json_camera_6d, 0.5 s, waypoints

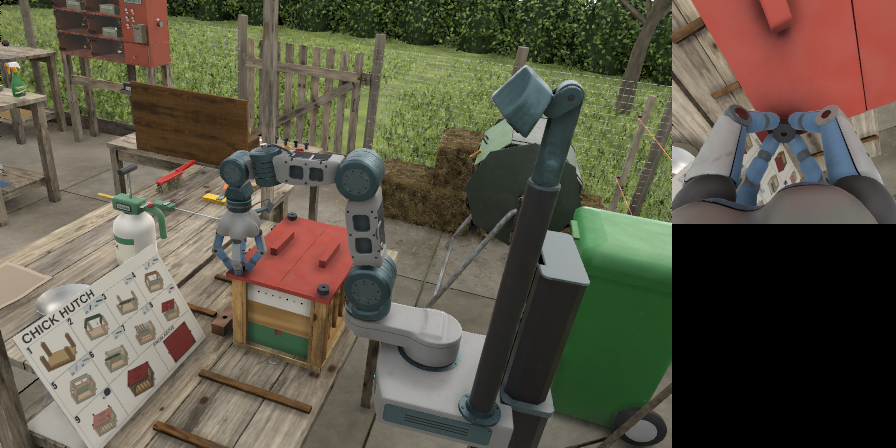R -246 103 1283, -8 89 45, 4 45 -89, 23, tips 0 -21 156, 21 0 156, 0 21 156, -21 0 156. Base. Camera 950, 8 -89 -45
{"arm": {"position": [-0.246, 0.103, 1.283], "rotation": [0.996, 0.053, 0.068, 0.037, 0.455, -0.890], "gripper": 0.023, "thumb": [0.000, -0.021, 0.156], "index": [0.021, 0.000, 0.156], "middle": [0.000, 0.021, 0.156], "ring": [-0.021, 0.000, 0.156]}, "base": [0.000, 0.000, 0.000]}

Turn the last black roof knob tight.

{"arm": {"position": [-0.245, 0.101, 1.282], "rotation": [0.501, 0.426, -0.754, -0.862, 0.165, -0.479], "gripper": 0.008, "thumb": [0.000, 0.002, 0.143], "index": [-0.014, 0.000, 0.133], "middle": [0.000, -0.012, 0.134], "ring": [0.012, 0.000, 0.134]}, "base": [0.000, 0.000, 0.000]}
